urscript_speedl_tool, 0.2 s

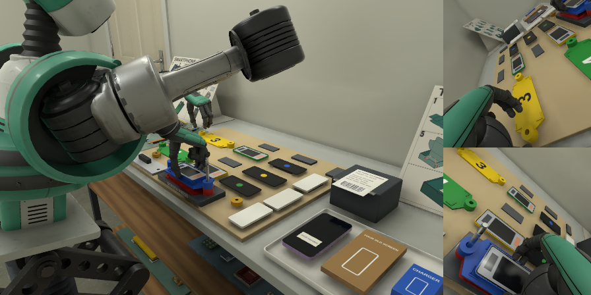R -100 371 790, 0 100 -2, 77 2 64, 50, tips 15 14 124, 23 78 125, 7 78 125, -10 43 56, -22 41 51. L -94 379 1211, 13 99 -11, -73 17 67, 50, tips 15 -14 124, 24 -80 126, 7 -79 125, -10 -41 66, -21 -39 59. Base. Camera 437, -1 37 93, 100 3 0

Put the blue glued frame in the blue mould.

speedl(in_tool([0.000, 0.000, 0.000, 0.00, 0.00, 0.00]), a=5) # right
rq_move(162) # right
set_thumb([-0.004, -0.028, 0.007]) # right
set_index([0.003, 0.018, 0.003]) # right
set_middle([0.005, 0.016, 0.006]) # right
set_ring([0.000, 0.000, 0.000]) # right
set_little([0.000, 0.000, 0.000]) # right
speedl(in_tool([0.000, 0.000, 0.000, 0.00, 0.00, 0.00]), a=5) # left
rq_move(121) # left
set_thumb([0.000, 0.000, 0.000]) # left
set_index([0.000, 0.000, 0.000]) # left
set_middle([0.000, 0.000, 0.000]) # left
set_ring([0.000, 0.000, 0.000]) # left
set_little([0.000, 0.000, 0.000]) # left
set_base([0.000, 0.000, 0.00])
